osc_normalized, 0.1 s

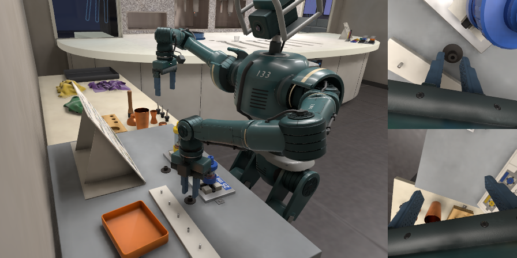R 317 -285 233, 0 0 -100, 81 58 -1, 100. L 412 127 36, 0 0 -100, -48 88 1, 26. Base. Camera 741 735 548, -44 -80 -41, -88 47 3

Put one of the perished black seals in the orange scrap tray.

[0.000, 0.000, 0.000, 0.000, 0.000, 0.000, -0.82, 0.000, 0.000, -0.017, 0.000, 0.000, 0.000, 0.52, 0.000, 0.000, 0.000]
